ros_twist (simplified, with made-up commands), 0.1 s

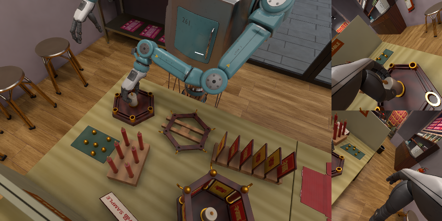R 400 -380 1035, 0 0 -100, 100 0 0, 96, tips 15 -12 123, 24 105 124, 6 106 125. L 441 -79 881, -1 0 -100, -100 -5 1, 31, tips 15 -23 124, 23 -69 125, 7 -69 125. Base. Camera 762 377 1500, -47 -38 -80, -66 75 3

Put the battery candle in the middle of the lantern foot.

right_twist: {linear: {x: 0.000, y: 0.000, z: 0.000}, angular: {x: 0.00, y: 0.00, z: 0.00}}
right_gripper: {position: 0.096}
right_thumb: {thumb_x: 0.000, thumb_y: 0.000, thumb_z: 0.000}
right_index: {index_x: 0.000, index_y: 0.000, index_z: 0.000}
right_middle: {middle_x: 0.000, middle_y: 0.000, middle_z: 0.000}
left_twist: {linear: {x: 0.004, y: -0.002, z: -0.002}, angular: {x: 0.00, y: 0.00, z: 0.00}}
left_gripper: {position: 0.016}
left_thumb: {thumb_x: 0.000, thumb_y: 0.000, thumb_z: 0.000}
left_index: {index_x: 0.000, index_y: 0.000, index_z: 0.000}
left_middle: {middle_x: 0.000, middle_y: 0.000, middle_z: 0.000}
cmd_vel: {linear: {x: 0.000, y: 0.000}, angular: {z: 0.00}}
